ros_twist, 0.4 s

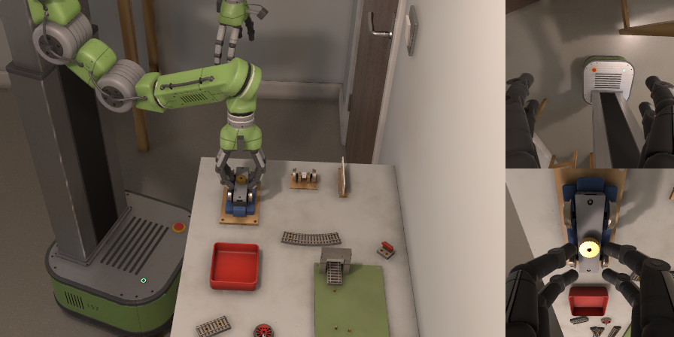R 535 -225 79, 8 -19 -98, 93 37 0, 31, tips 19 -23 147, 18 24 147, -18 23 147, -18 -23 146. L 350 169 160, 0 0 -100, 0 -100 0, 126, tips 18 74 147, 18 -74 147, -18 -74 147, -18 74 147. Base. Camera 982 -1266 1148, -28 69 -67, 93 38 1

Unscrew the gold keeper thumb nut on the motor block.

right_twist: {linear: {x: -0.032, y: 0.004, z: -0.001}, angular: {x: 0.00, y: 0.00, z: -2.07}}
right_gripper: {position: 0.031}
right_thumb: {thumb_x: 0.000, thumb_y: 0.000, thumb_z: 0.000}
right_index: {index_x: 0.000, index_y: 0.000, index_z: 0.000}
right_middle: {middle_x: 0.000, middle_y: 0.000, middle_z: 0.000}
right_ring: {ring_x: 0.000, ring_y: 0.000, ring_z: 0.000}
left_twist: {linear: {x: 0.000, y: 0.000, z: 0.000}, angular: {x: 0.00, y: 0.00, z: 0.00}}
left_gripper: {position: 0.126}
left_thumb: {thumb_x: 0.000, thumb_y: 0.000, thumb_z: 0.000}
left_index: {index_x: 0.000, index_y: 0.000, index_z: 0.000}
left_middle: {middle_x: 0.000, middle_y: 0.000, middle_z: 0.000}
left_ring: {ring_x: 0.000, ring_y: 0.000, ring_z: 0.000}
cmd_vel: {linear: {x: 0.000, y: 0.000}, angular: {z: 0.000}}
